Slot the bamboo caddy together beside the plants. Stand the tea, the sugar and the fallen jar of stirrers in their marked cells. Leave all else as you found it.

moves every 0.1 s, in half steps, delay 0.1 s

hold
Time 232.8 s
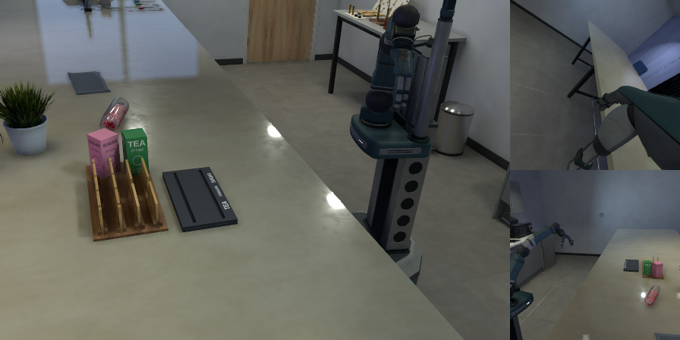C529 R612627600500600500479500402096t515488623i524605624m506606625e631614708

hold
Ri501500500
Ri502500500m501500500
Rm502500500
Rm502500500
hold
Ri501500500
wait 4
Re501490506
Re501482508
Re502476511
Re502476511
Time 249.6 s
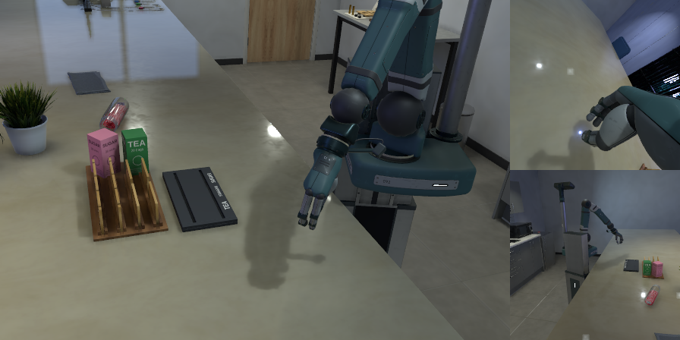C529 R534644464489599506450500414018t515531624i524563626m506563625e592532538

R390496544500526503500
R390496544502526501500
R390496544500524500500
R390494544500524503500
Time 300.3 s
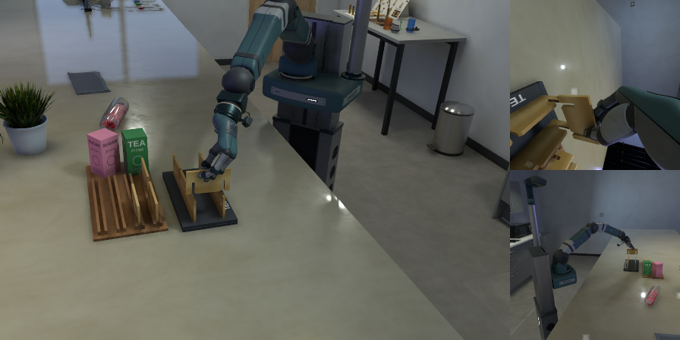C529 R478645504441577477538502407002t515537624i524555625m507554625e522574621

hold
hold
hold
R500502500502500501500
R500508497503500500500
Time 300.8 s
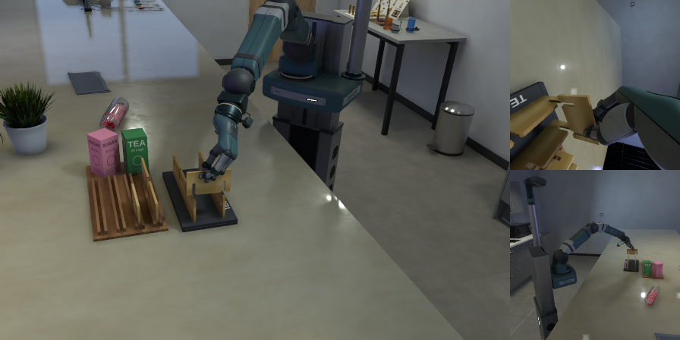C529 R478645504441577477538502407002t515537625i524555625m507553625e522574621

R498512496506500499500
R498512496503500500500
R498510499
R500510503
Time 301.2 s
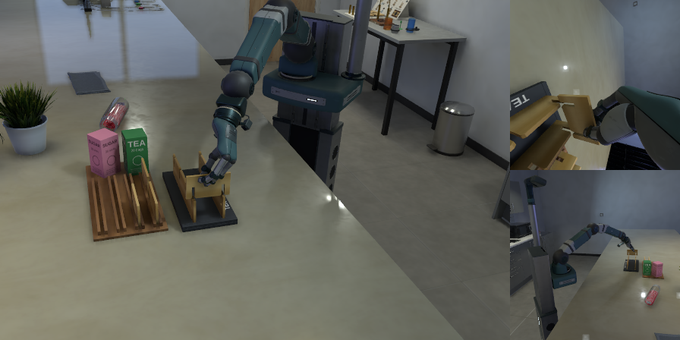C529 R478648503441578479538504408002t515537625i524555625m507553625e521576620

R500510503
R500510500
R500512500
R500512500
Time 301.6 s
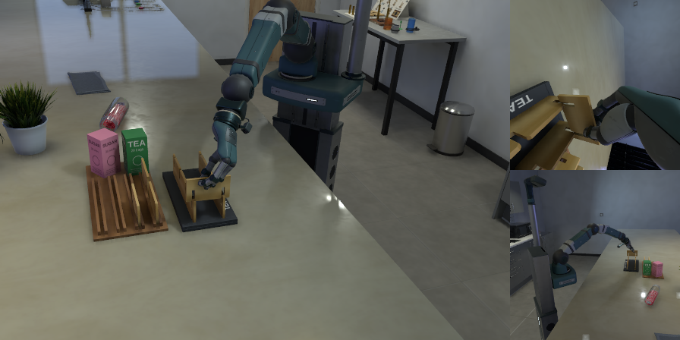C529 R478650504441578479538504408002t515537625i524555625m507553625e521577620

R500510500
R500510500
R500510500
R500512500
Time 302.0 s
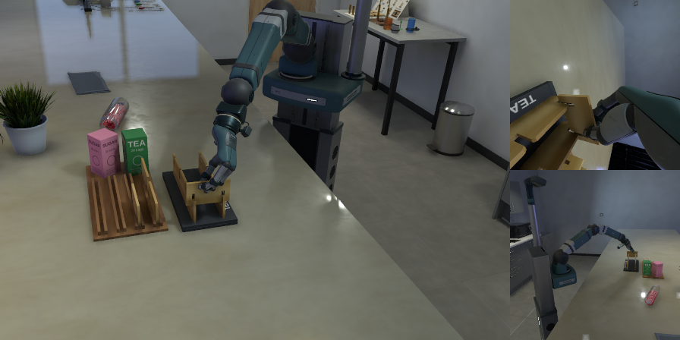C529 R478652504441578479538504408002t515537625i524555625m507553625e521578619

R500510500
R500510500
R500512500
R500512500
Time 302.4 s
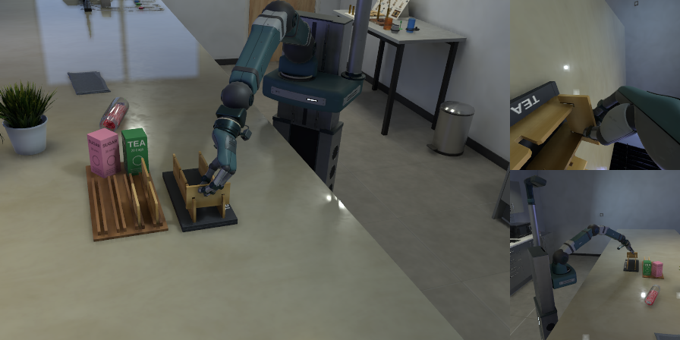C529 R478654504441578479538504408002t515537625i524555625m507553625e521579619

R500510500
R500510500
R500510500
R500510500
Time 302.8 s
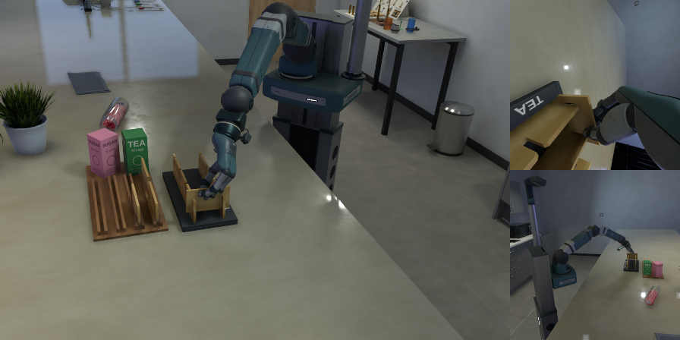C529 R478657504441578479538504408002t515537625i524555625m507553625e521580618

R500512500t499509497
R499512502
R499510502
R500510500
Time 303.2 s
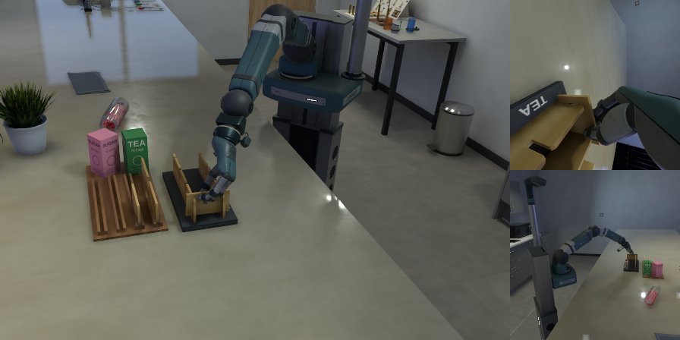C529 R478660504441578479538504408002t515537625i524555625m507553625e520581618

R500512500
R500512500
R500510500
hold
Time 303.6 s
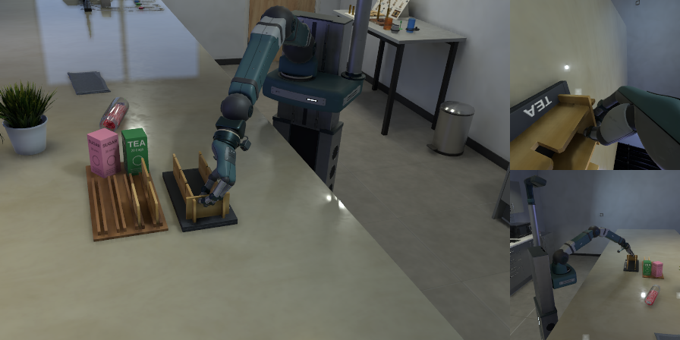C529 R478662504441578479538504408002t515537625i524555625m507553625e520582617

hold
R500500500t501512496i499495498m499494497
R500498500t501513496i499494498
Rt500504499i500498499m500498499
Rt500499500i500501500m500501500
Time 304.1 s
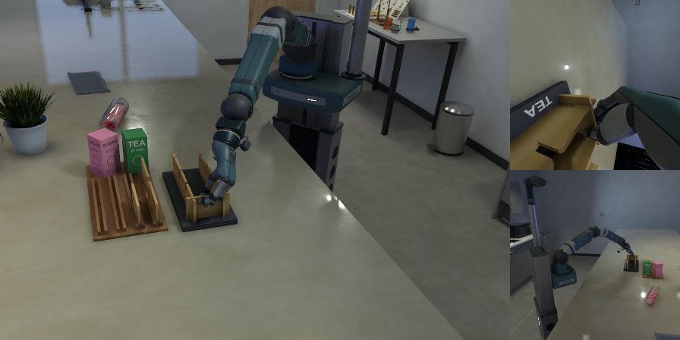C529 R478662504441578479538504408002t515538625i524555625m506554625e520582617

Rt500496500i500504500m500503500
Rt500495500i500505500m500505500
Rt500494500i500506500m500508500
Rt500497500m500506500
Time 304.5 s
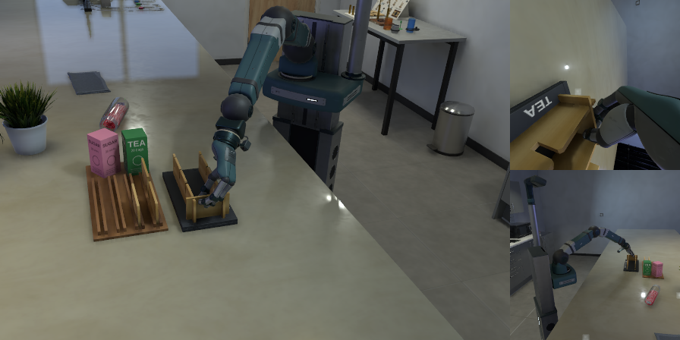C529 R478662504441578479538504408010t515533625i524559625m507557625e520582617

Rm500503500
R500496500
R500482500
R500466500t500501500
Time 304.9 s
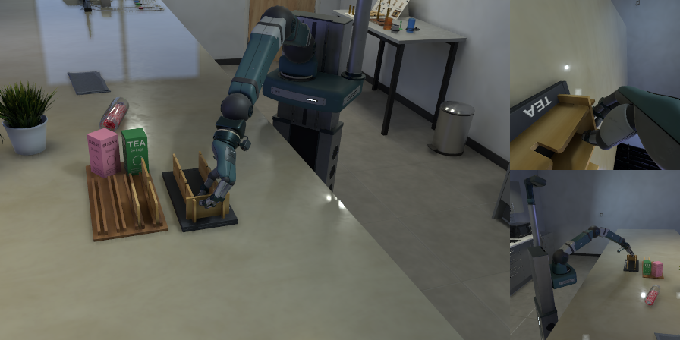C529 R478661504441578479538504408016t515531625i524562625m507562625e520582617

R500458500
R499464502
R499478502
hold
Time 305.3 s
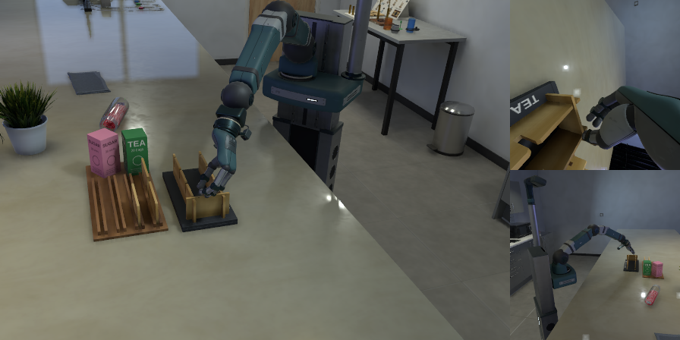C529 R478653504441578479538504408015t515532625i524562625m507562625e521579619

hold
R498500499
hold
R500500500
R500496500t500499499i500501500m500501500
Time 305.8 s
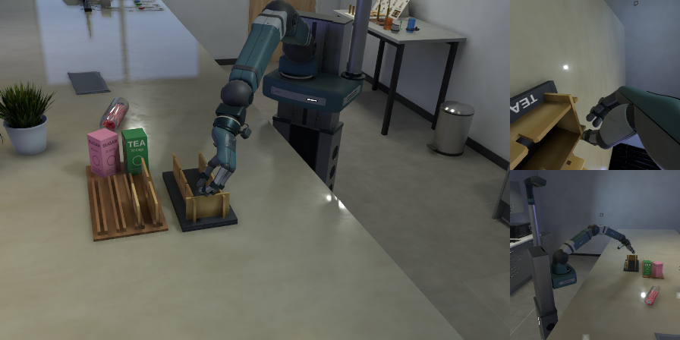C529 R477653504441578479538504408015t515532625i524562625m507562625e521578619

R496476502500502497500
R488454506499506494500t500499500
R475448511497516488500
R462460519494524481500
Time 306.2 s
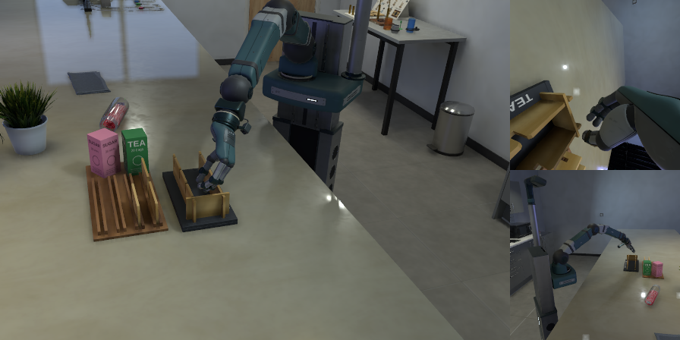C529 R476647504443580480535502406017t515531624i524563625m507563625e520575621

R453478520491528479500
R453492520491528479500
R453500520491528479500
R455502522491528479500
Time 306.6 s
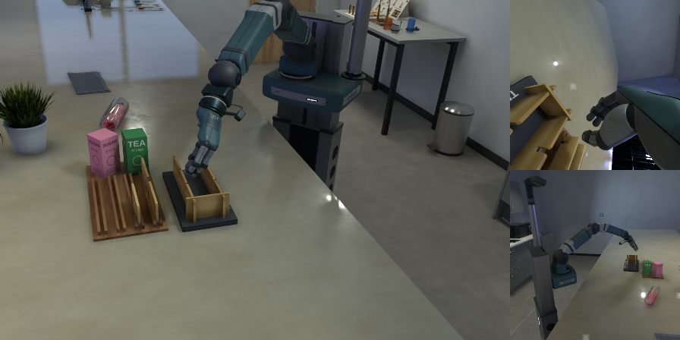C529 R467643509452587486515492401017t515531624i524563625m507563625e516574623

R452504522491530479500
R452504522491530479500
R451506524491528479500
R454504523491528479500
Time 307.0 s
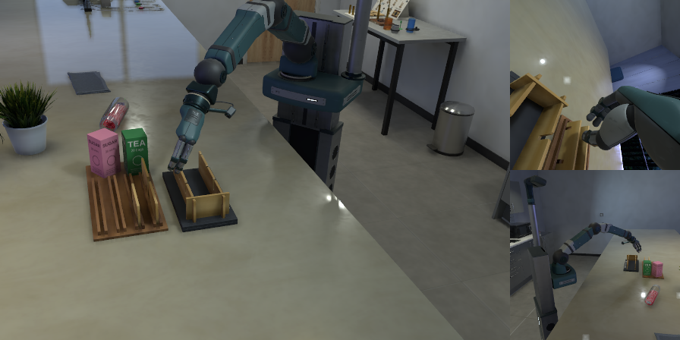C529 R459644513463592488495486401017t515531624i524563625m507563625e513574624

R452504525490528480500
R454504523488528479500
R452504525488530479500
R454506523488528479500
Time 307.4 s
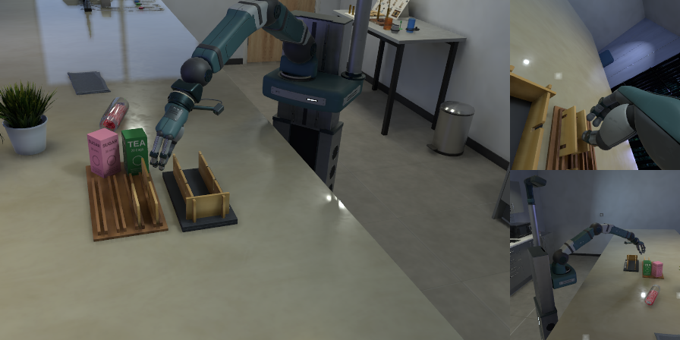C529 R449645518477596487469480407017t515531624i524563625m507563625e508575627

R451506524490528480500
R452504525487528481500
R452504525487530481500
R454504526487528481500
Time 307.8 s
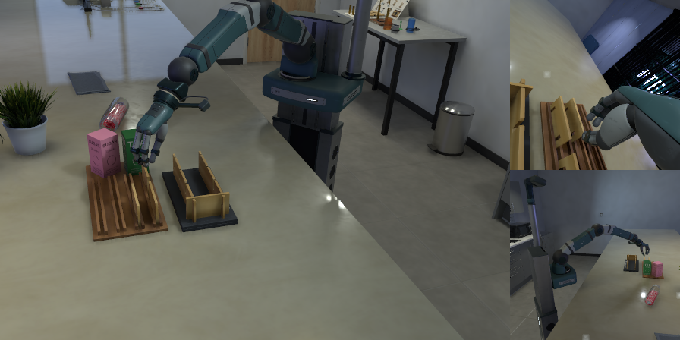C529 R441646522487598483450479416017t515531624i524563625m507563625e505575628

R452506525487528481500
R452506525487528481500
R452506525487528481500
R454506526486528482500
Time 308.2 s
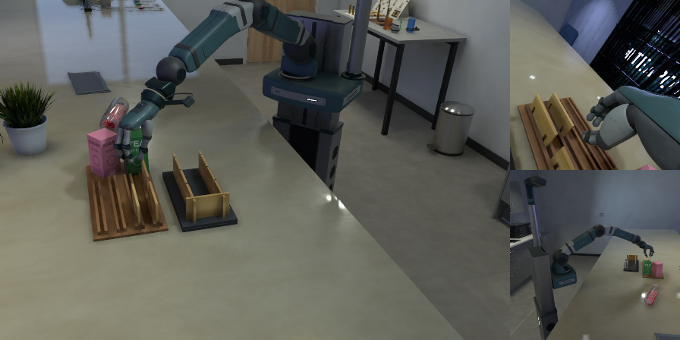C529 R430647528498597475428481433017t515531624i524563625m507563625e499577631

R454506526486528482500
R454506526486528482500
R451506526484530481500
R453508528484530481500
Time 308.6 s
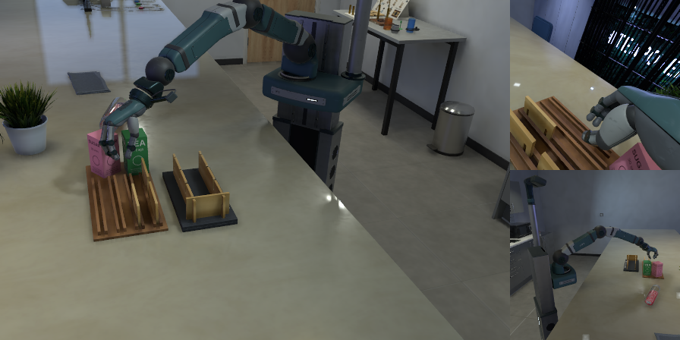C529 R422648532503594466416484449017t515531624i524563625m507563625e496578632

R454508526486528482500
R454506526485528484500
R454506526485528484500
R457506526485526484500
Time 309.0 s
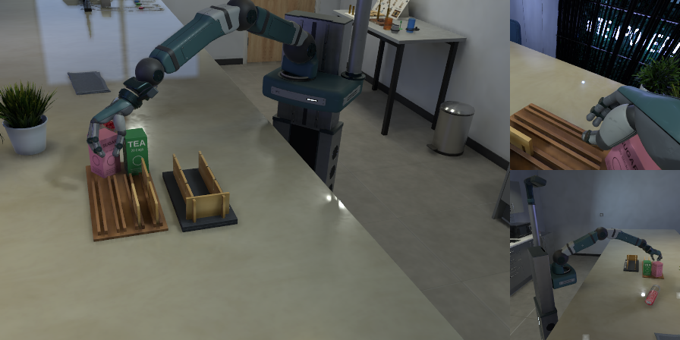C529 R413650537507588454405492469017t515531624i524563625m507563625e492580634

R466506520488522486500
R474504516490516490500
R486500509
R495500504498502499500
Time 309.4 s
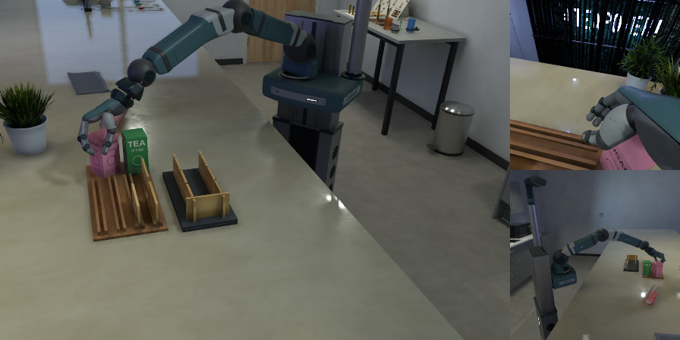C529 R406651540508583445401500485017t515531624i524563625m507563625e489583636

hold
hold
B501500504
B504500517
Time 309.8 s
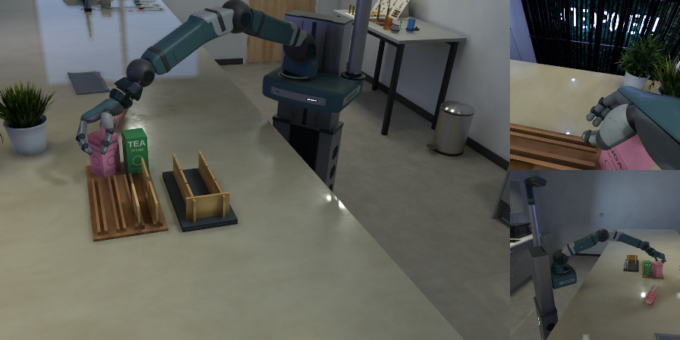C529 R405651541508582444401500487017t515531624i524563625m507563625e489583636

B508500535
R502500497 B512501551
R504500495 B515501561
B516501564
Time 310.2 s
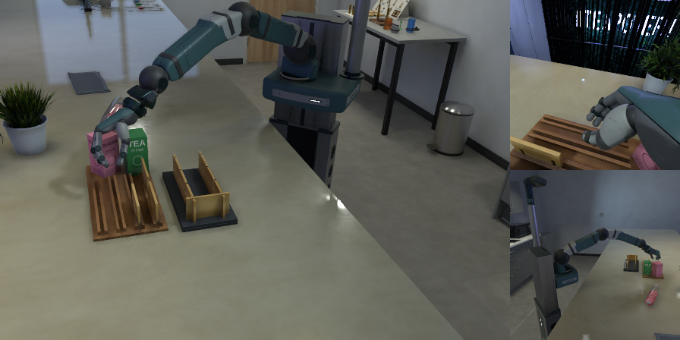C529 R423651521514582445403500475017t515531624i524563625m507563625e494583628

B515501561
B513501554
B509500540
R499500502 B505500523
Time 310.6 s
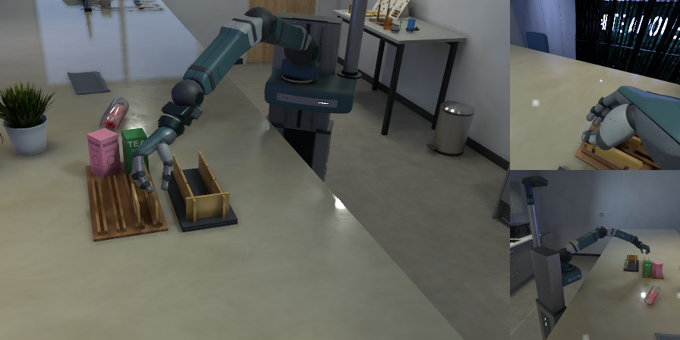C529 R454651496523582448409500459017t515531624i524563625m507563625e506583613

R498500503
R496498505
hold
hold
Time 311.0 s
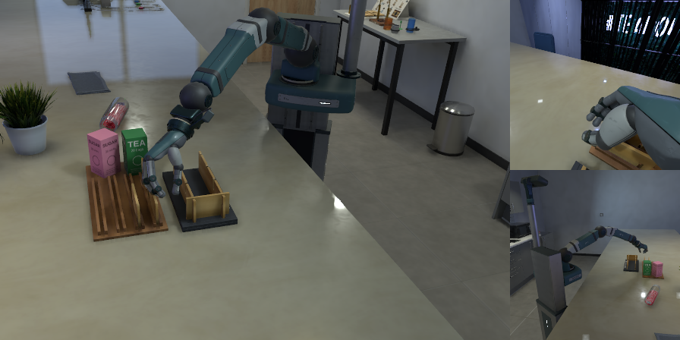C529 R458651494524582449410500457017t515531624i524563625m507563625e509583610

hold
hold
hold
R477504511500504500500
R453508520500508500500
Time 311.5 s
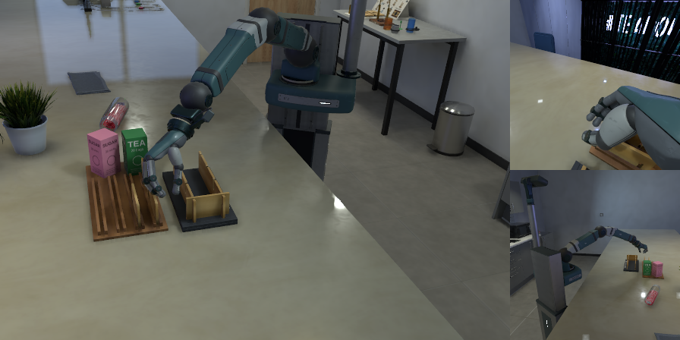C529 R458651494524582449410500457017t515531624i524563625m507563625e509582610

R428512532500510500500
R418514535500512500500
R427512533500512500500
R445508525500508500500
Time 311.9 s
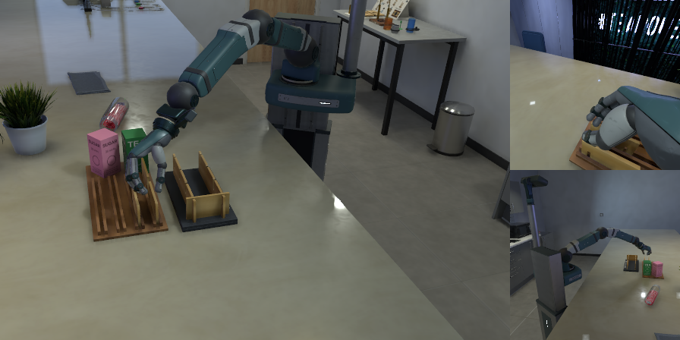C529 R445653499521583447407500463017t515531624i524563625m507563625e504585612

R469504515
hold
R497500500
R499500502500500500500
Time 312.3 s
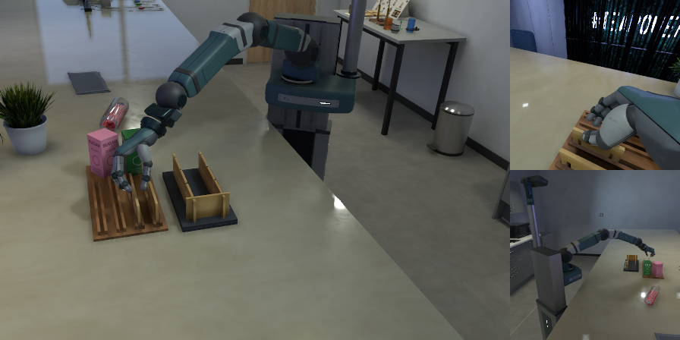C529 R438654503519583447406500467017t515531624i524563625m507563625e501587613

R499500502
hold
hold
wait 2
R499518502
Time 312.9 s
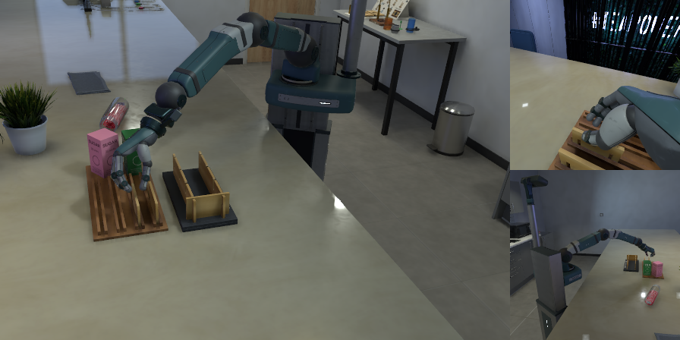C529 R438654503519583447406500467017t515531624i524563625m507563625e501587613

R499538502
R499548502
R500542500
R500526500
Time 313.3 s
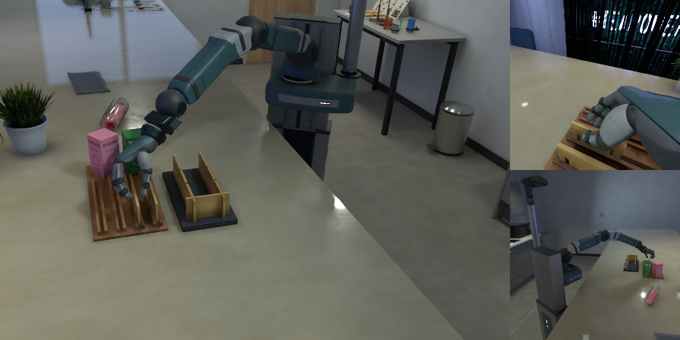C529 R437660503519583447406500467017t515531624i524563625m507563625e500589612

hold
hold
R499500502t500506500i500495500m500496500
hold
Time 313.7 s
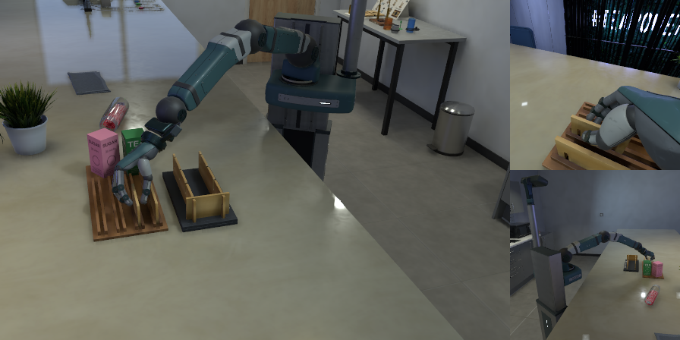C529 R437664503519583447406500467017t515531624i524563625m507563625e500591612

Ri500495500m500495500
Rt500505500i500495500m500495500
Rt500505500i500495500m500495500
Rt500505500i500495500m500495500
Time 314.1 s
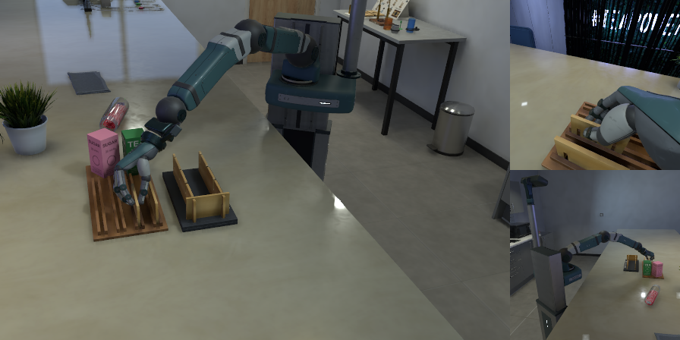C529 R437664503518583447406500467005t515537625i524557626m507557625e500591612

Rt500503499i499499500m500499500
Rt501507497i499498498m499498498
Rt501510496i499496498m499497498
hold
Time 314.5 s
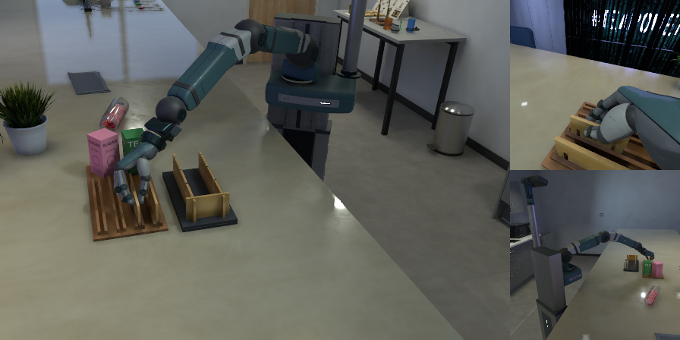C529 R437664503518583447406500467002t515539624i524556625m506556625e500591612

Rm500496498
Ri499495498m500495498
hold
R500496500
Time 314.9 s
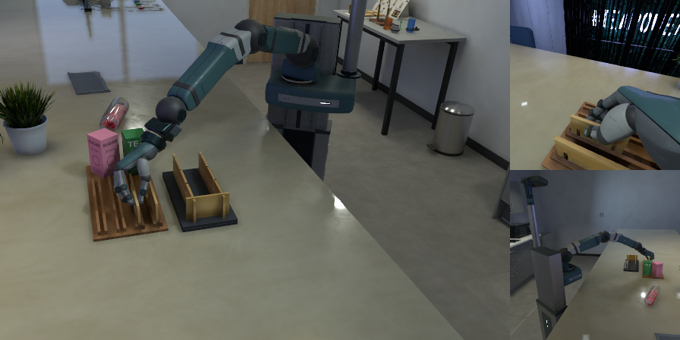C529 R437664503518583447406500467002t515539624i524555625m507556625e500591612

R500474500
R500446500
R500416503
R499398509500502500500
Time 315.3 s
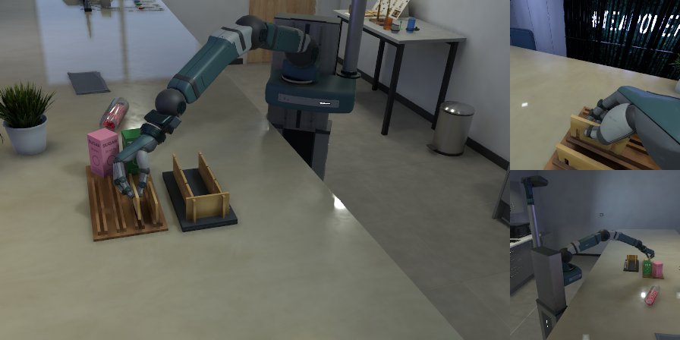C529 R437656503518583447406500467002t515539624i524555625m507556625e500589613

R492394524
R487402542500506500500
R479422566500508500500
R473442584500510500500
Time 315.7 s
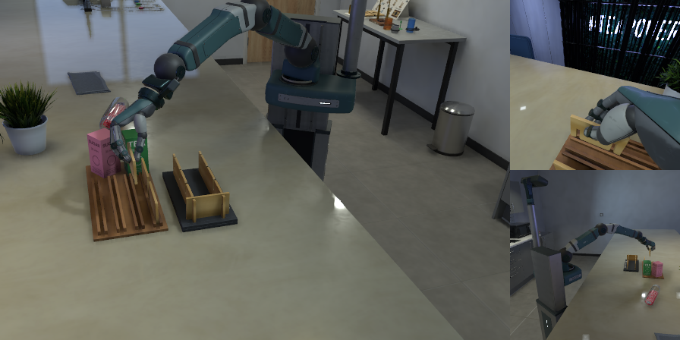C529 R435635509517582446405500470002t515539624i524555625m507556625e503576618

R468464598500512500500
R467482604500514500500
R468494605500514500500
R467500607500514500500
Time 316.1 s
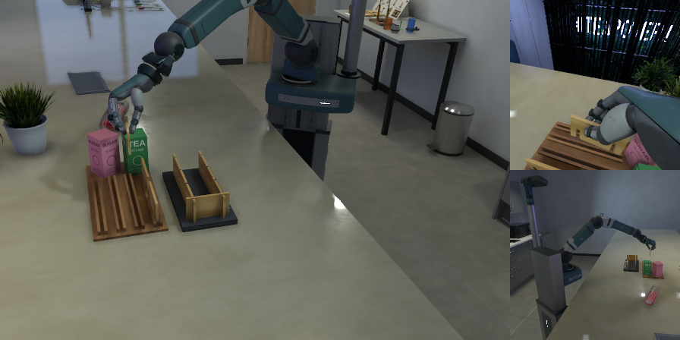C529 R428629533511582444402499480002t515539624i524555625m507556625e505558633

R464502607500514500500
R464502607500516500500
R464500607500516500500
R464500607502516501500
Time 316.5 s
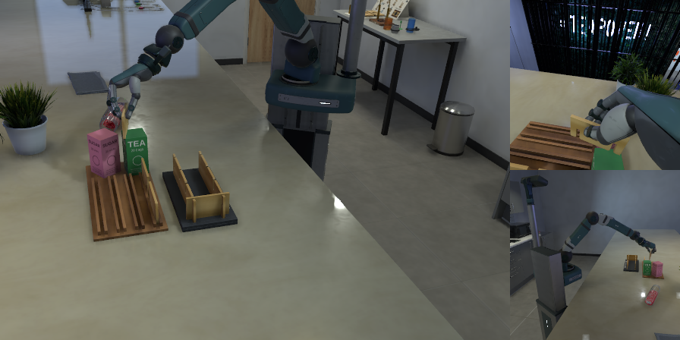C529 R421629552505582442401499490002t515539624i524555625m507556625e506552642

R465500606502516501500
R467502607499518502500
R466502609499518502500
R466502609502518501500
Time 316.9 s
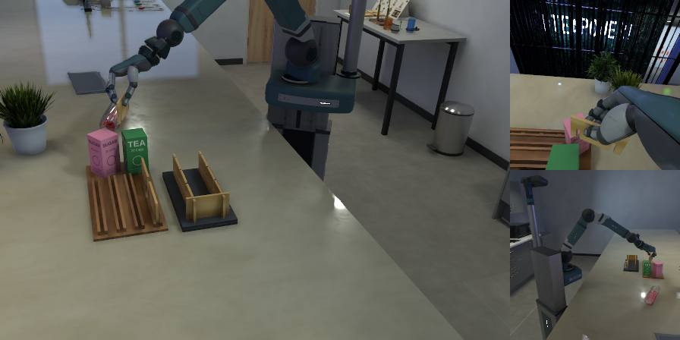C529 R414629577496581442400497504002t515539624i524555625m507556625e508545653

R464504607502518501500
R465510606500520500500
R466526601500518500500
R472540591500516500500
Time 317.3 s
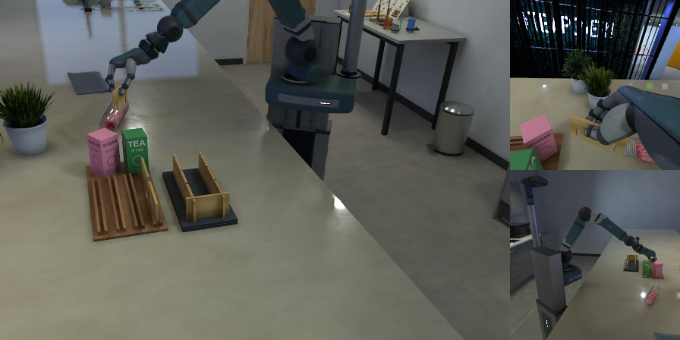C529 R407631596488581443401497516002t515539624i524555625m507556625e508544659

R480550562500512500500
R488548533
R495532514
R498512506502500501500
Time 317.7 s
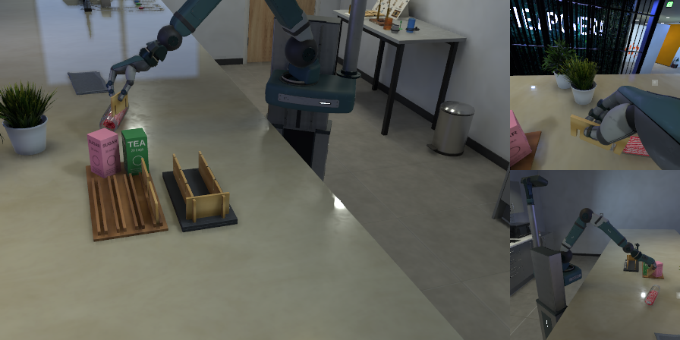C529 R404641607484581444403497523002t515539624i524555625m507556625e503546661

hold
hold
hold
B493500507
B481500519
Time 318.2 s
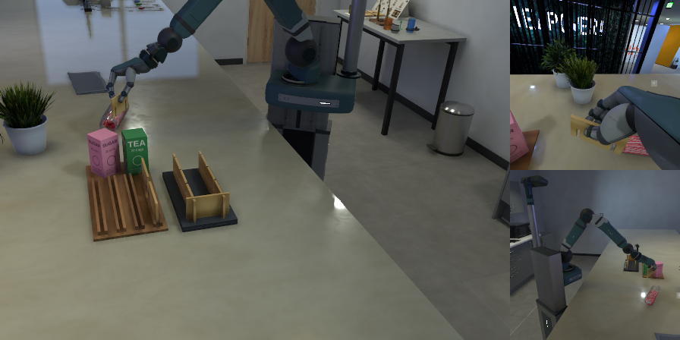C529 R404641608484581444403497523002t515539624i524555625m507556625e503546661

R503496502 B466499533
B454498544
R503498502 B445498553
B439497558
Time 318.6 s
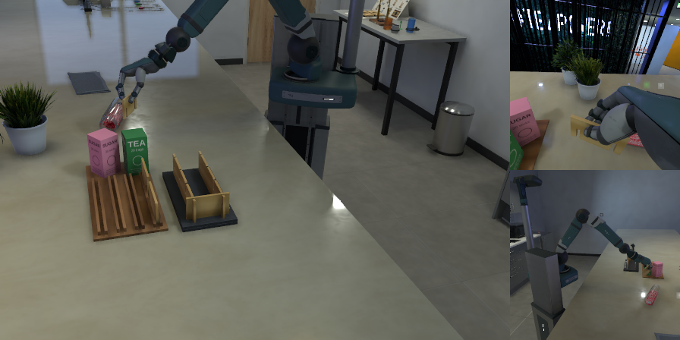C529 R414641607489581443401497514002t515539624i524555625m507556625e508545669

B436496563
R500498500 B437496563
B441497557
R500502497500500500500 B447498549
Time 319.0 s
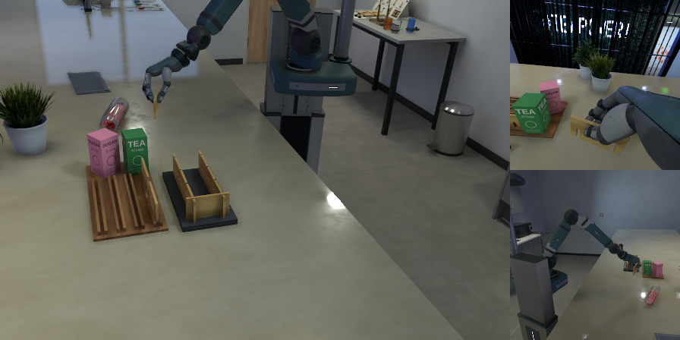C529 R434641611500581442400497496002t515539624i524555625m507556625e516546689

B457498541
R498500499 B470499531
B484499517
R498502496 B496500505
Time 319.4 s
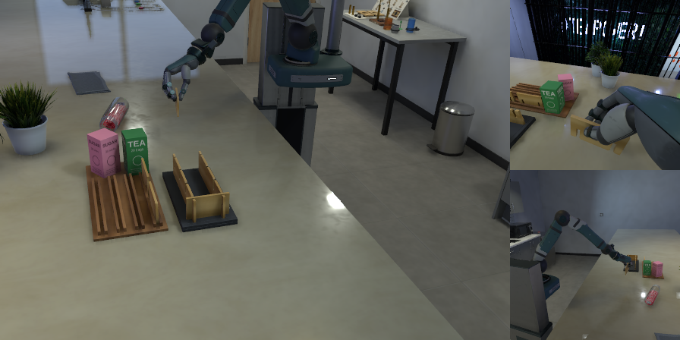C529 R448640616507581442401497483002t515539624i524555625m507556625e519546703

B506500502
B514500504
B520500507
B527500510
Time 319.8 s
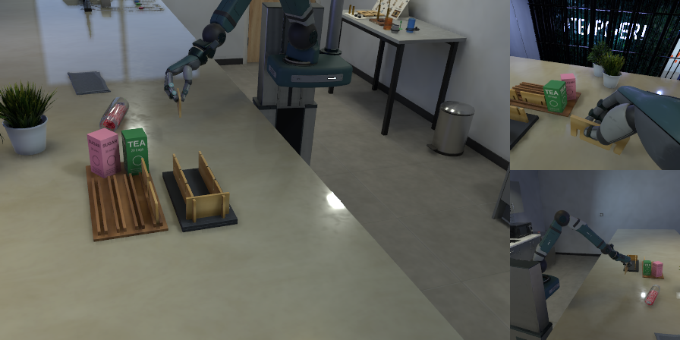C529 R450641613508581442402497482002t515539624i524555625m507556625e521546700

B533500513
B539500515
B545500516
B551501517
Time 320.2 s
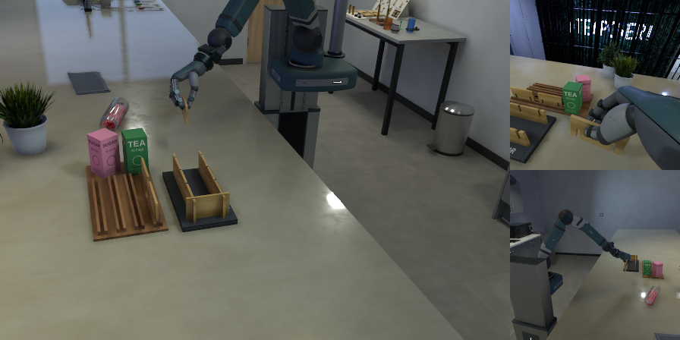C529 R457641595509581442402497479002t515539624i524555625m507556625e526546683

B556501519
B560501519
B564501519
R501500498 B567501521
